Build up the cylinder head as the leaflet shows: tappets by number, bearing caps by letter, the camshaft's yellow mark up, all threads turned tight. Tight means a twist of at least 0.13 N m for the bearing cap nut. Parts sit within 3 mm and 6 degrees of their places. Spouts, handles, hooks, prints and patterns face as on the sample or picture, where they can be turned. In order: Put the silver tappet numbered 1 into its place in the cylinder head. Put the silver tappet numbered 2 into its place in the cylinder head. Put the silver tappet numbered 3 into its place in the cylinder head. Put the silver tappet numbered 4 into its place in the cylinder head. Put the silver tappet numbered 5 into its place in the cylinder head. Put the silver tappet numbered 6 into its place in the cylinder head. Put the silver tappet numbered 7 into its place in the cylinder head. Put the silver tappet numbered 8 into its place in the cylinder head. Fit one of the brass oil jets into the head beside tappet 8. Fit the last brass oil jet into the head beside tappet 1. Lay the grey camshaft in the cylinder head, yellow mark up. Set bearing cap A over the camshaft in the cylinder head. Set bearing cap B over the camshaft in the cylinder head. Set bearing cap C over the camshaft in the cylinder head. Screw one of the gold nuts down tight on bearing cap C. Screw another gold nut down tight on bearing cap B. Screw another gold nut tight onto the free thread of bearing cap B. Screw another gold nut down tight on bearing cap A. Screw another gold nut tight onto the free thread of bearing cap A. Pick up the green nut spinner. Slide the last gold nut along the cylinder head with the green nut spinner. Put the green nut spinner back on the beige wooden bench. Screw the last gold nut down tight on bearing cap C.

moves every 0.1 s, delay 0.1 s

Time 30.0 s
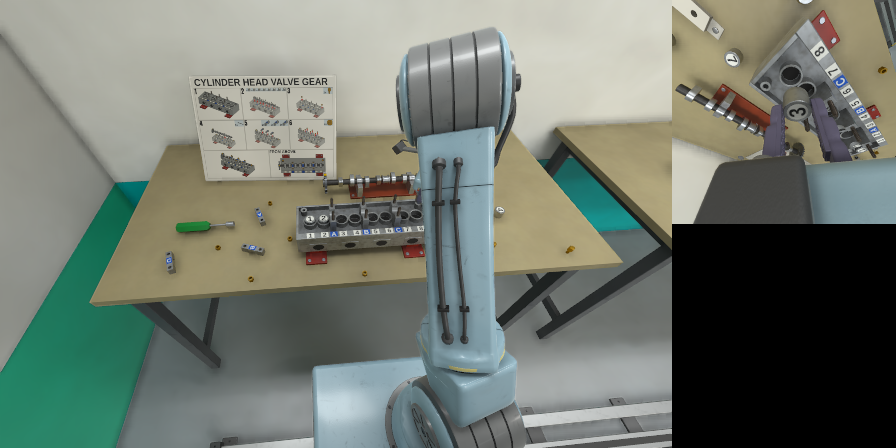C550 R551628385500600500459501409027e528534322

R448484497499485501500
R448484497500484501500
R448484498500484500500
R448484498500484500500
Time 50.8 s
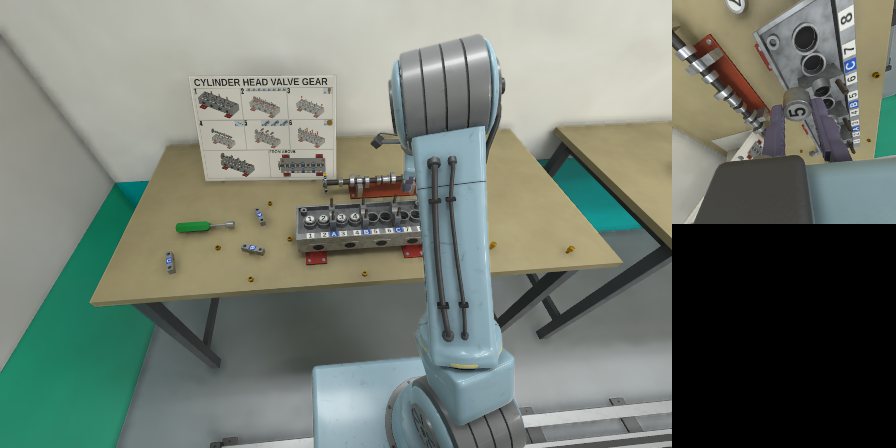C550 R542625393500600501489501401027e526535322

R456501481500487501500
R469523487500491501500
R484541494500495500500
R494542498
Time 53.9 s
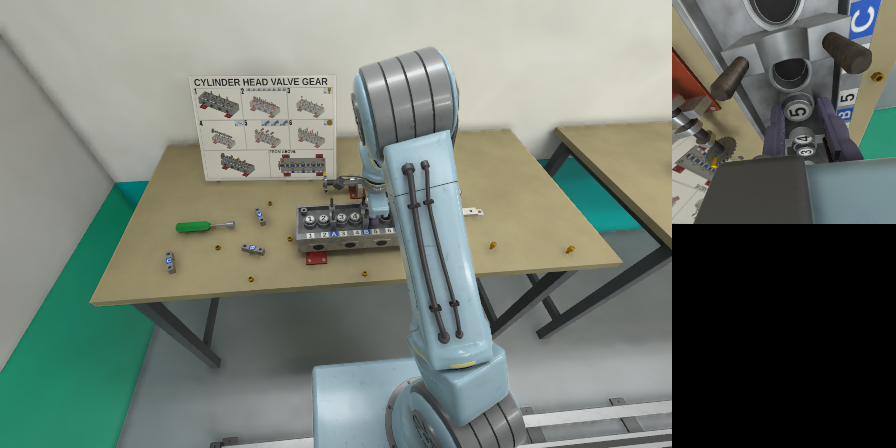C550 R523647384500600500509500400033e517539325

R500498500
R500491501
R500481502
R501466502
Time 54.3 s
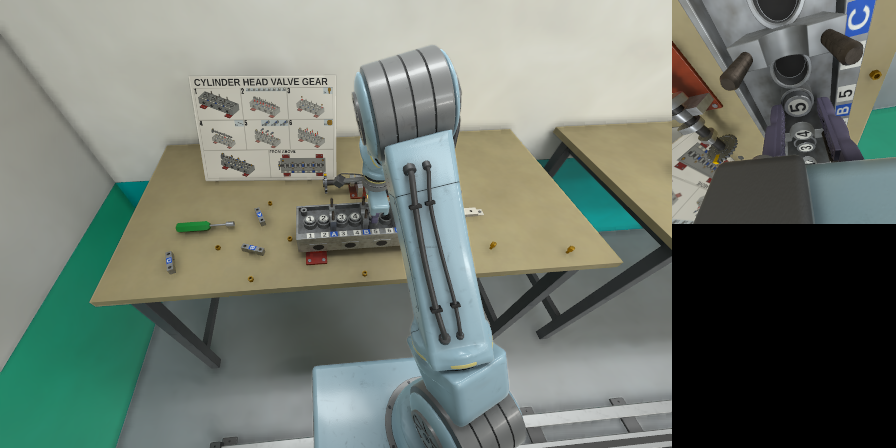C550 R523644384500600500509500400033e517539324

R505458504500498500503
R519464510500492500500
R533480518500486500500
R541499523500483500500
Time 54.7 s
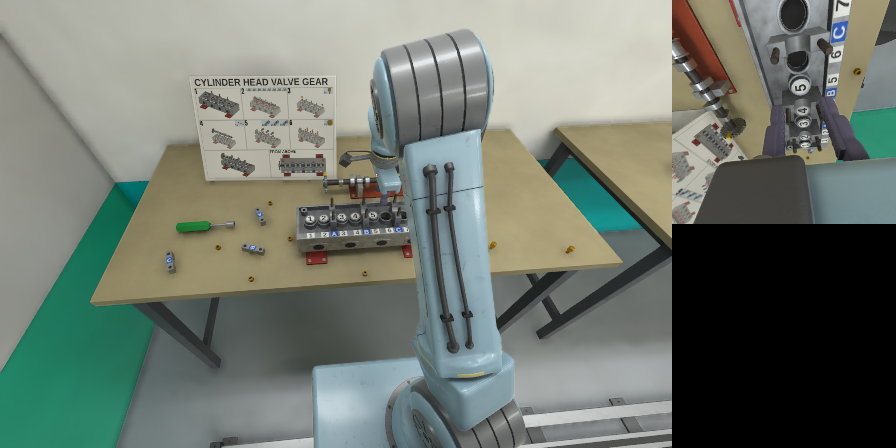C550 R528629388500600500518500402036e522534319

R544513524500482500500
R545519525500482500500
R545519524500482500500
R544519524500482500500
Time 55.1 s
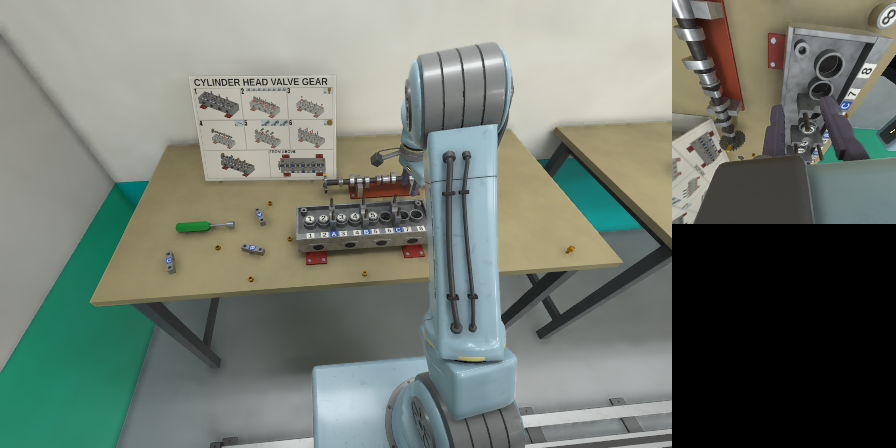C550 R547634398500600500544500410036e532539329

R544520524500482500500
R544519524501482499500
R544519524501482500500
R544519524500482500500
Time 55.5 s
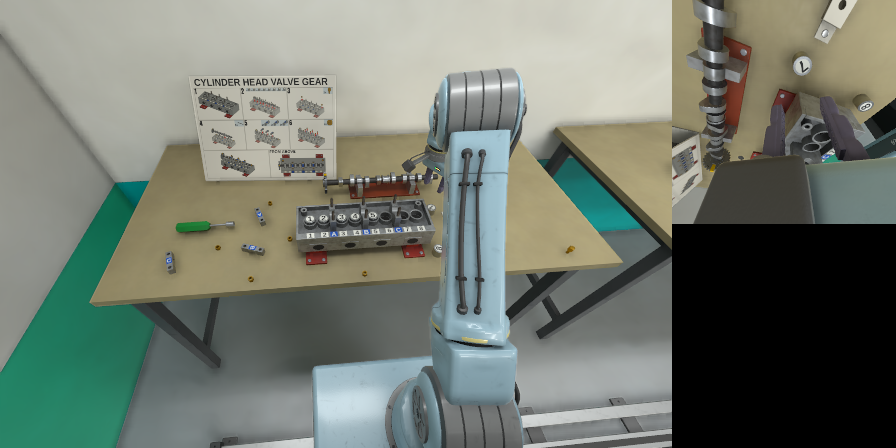C550 R567643409500600500567500426036e545549340

R545520524500482500500
R543519524500482500500
R538518521501484500500
R526518515501490500500
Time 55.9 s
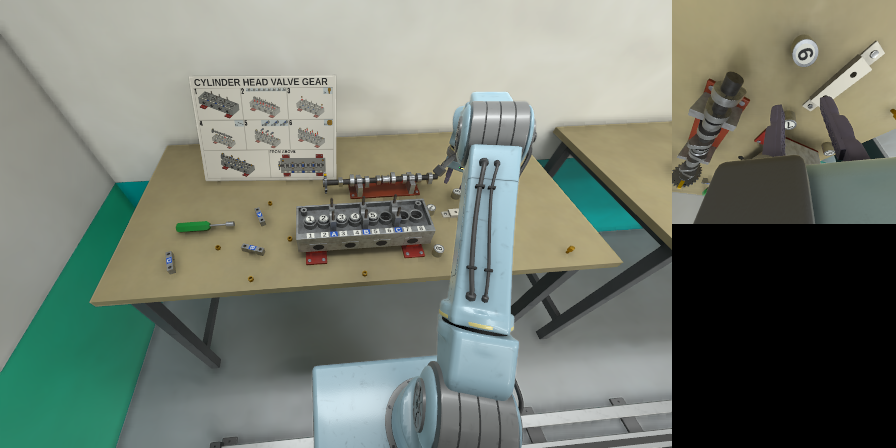C550 R586651420499600499584500446036e560564350

R514515508500494499500
R504509504
hold
hold
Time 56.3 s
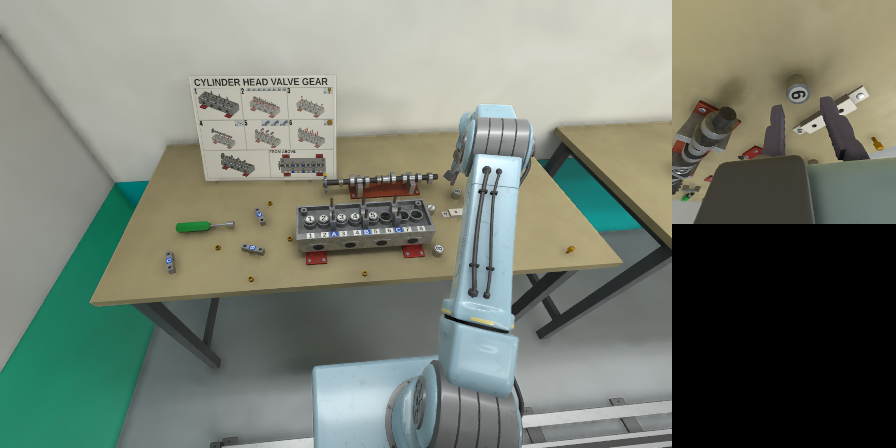C550 R592657423500600499589500454036e566573353

hold
hold
R500507500
R500513500500501500500
R500515500
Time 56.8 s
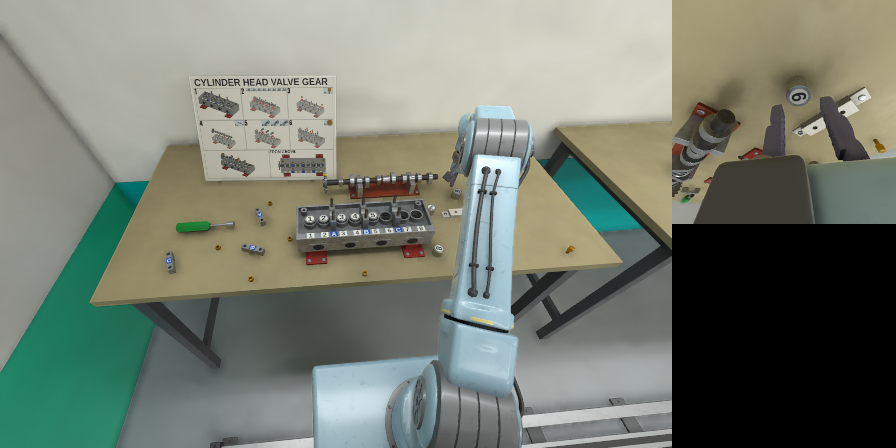C550 R592659423500600499588499453036e566573354

R500512500
R501508500
R502504500500500500484
R502501499
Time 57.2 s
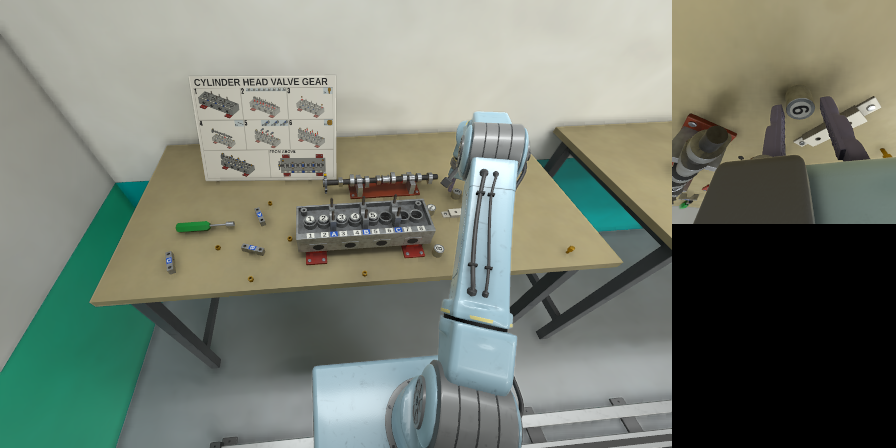C550 R592663423500600499588499453036e566576355

hold
hold
hold
hold
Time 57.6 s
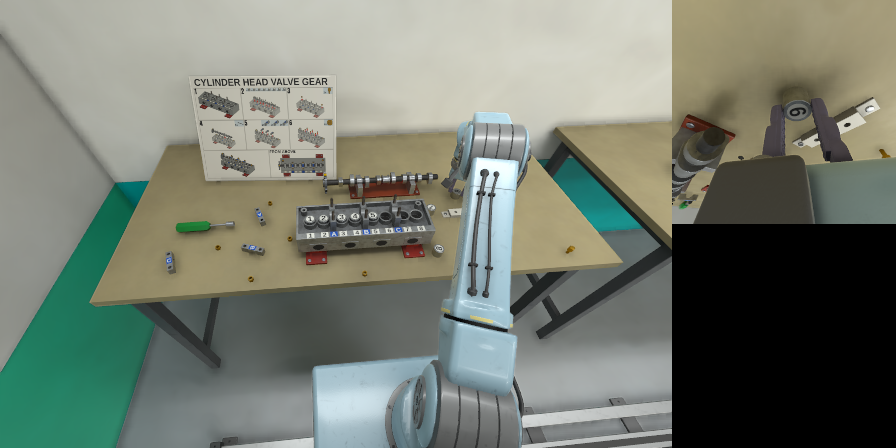C550 R592663423500600499588500453027e566576355

R500499500501500500490
hold
R501500500
hold
R499496499
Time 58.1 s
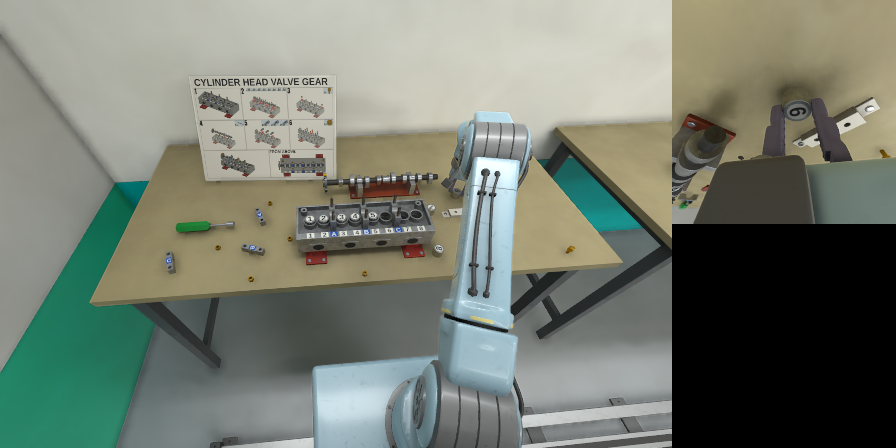C550 R592663423500600500588500453027e567576354

R497489498500498500500
R493486495499493500500
R488486491499487500500
R484487488500484500500
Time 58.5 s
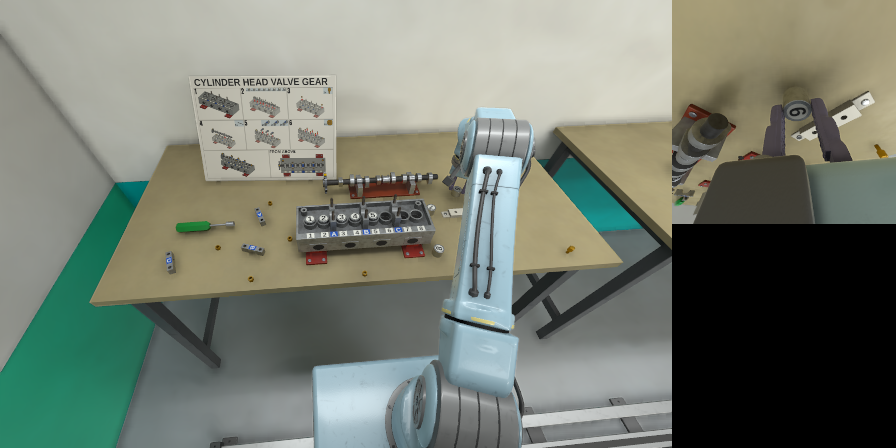C550 R591660422500600500590500457027e566572353

R483487487500483500500
R482488488500482500500
R482488487500482500500
R482487487500482500500
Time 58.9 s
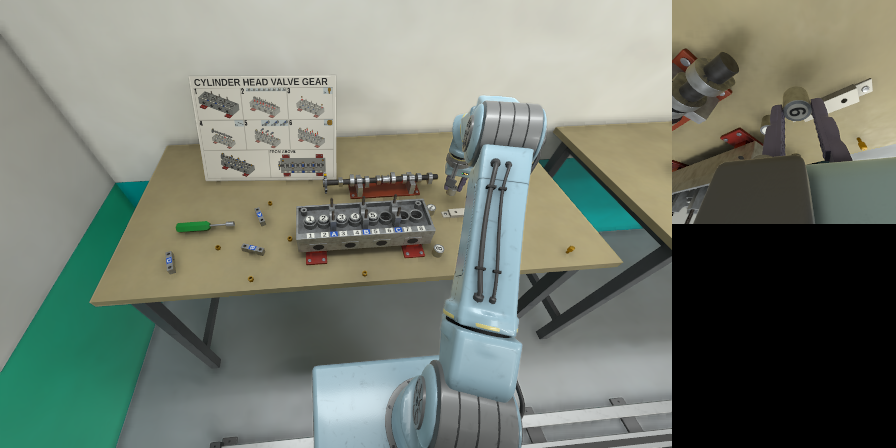C550 R584654417500600500598500482027e563563348

R482487487499482501500
R483487487499482500500
R483487487500482500500
R483487487500482500500
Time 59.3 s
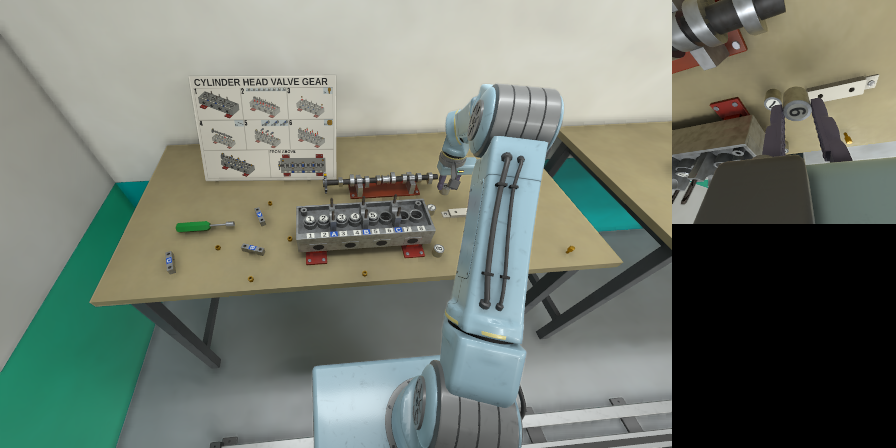C550 R576648411500600500600500510027e561554343

R483488487500482500500
R482487487500482500500
R482487487500482500500
R483487488500483500500
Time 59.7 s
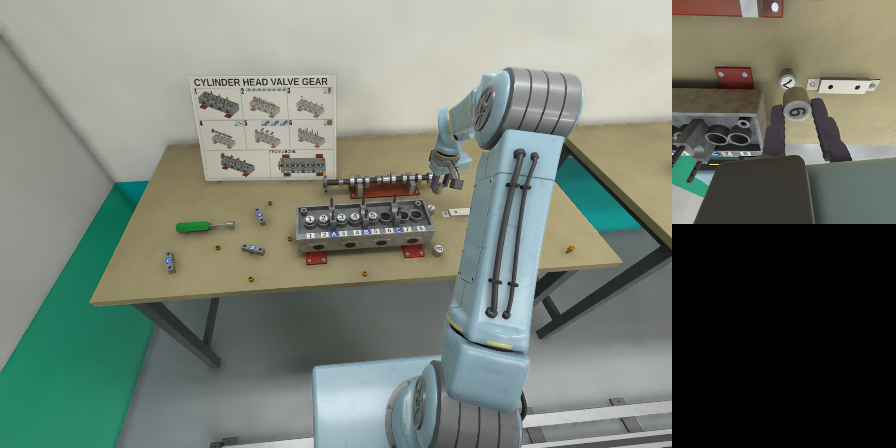C550 R568643405500600500593500537027e559547337

R483488488499483500500
R482487487499482501500
R482487487500482501500
R483487487500482500500
